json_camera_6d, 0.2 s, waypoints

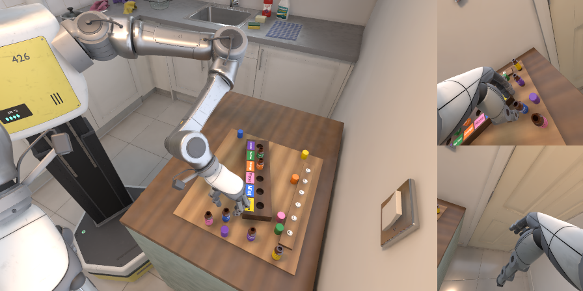R -189 197 326, 0 68 73, 64 56 -52, 104, tips 9 -10 133, 25 112 135, 7 113 135, -11 113 131. L 26 179 663, 0 69 73, -95 -24 22, 38, tips 14 -24 134, 26 -77 136, 7 -78 135, -11 -43 71. Base. Camera 699, 0 -68 -73
{"right": {"position": [-0.189, 0.197, 0.326], "rotation": [0.766, -0.467, 0.441, 0.643, 0.561, -0.522], "gripper": 0.104, "thumb": [0.009, -0.010, 0.133], "index": [0.025, 0.112, 0.135], "middle": [0.007, 0.113, 0.135], "ring": [-0.011, 0.113, 0.131]}, "left": {"position": [0.026, 0.179, 0.663], "rotation": [-0.326, 0.688, -0.648, -0.945, -0.240, 0.221], "gripper": 0.038, "thumb": [0.014, -0.024, 0.134], "index": [0.026, -0.077, 0.136], "middle": [0.007, -0.078, 0.135], "ring": [-0.011, -0.043, 0.071]}, "base": [0.000, 0.000, 0.000]}

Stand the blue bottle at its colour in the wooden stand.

{"right": {"position": [-0.189, 0.197, 0.326], "rotation": [0.766, -0.467, 0.442, 0.643, 0.561, -0.521], "gripper": 0.104, "thumb": [0.009, -0.010, 0.133], "index": [0.025, 0.112, 0.135], "middle": [0.007, 0.113, 0.135], "ring": [-0.011, 0.113, 0.131]}, "left": {"position": [0.024, 0.195, 0.676], "rotation": [-0.326, 0.688, -0.648, -0.945, -0.240, 0.221], "gripper": 0.028, "thumb": [0.015, -0.028, 0.134], "index": [0.026, -0.071, 0.136], "middle": [0.007, -0.074, 0.135], "ring": [-0.011, -0.043, 0.071]}, "base": [0.000, 0.000, 0.000]}
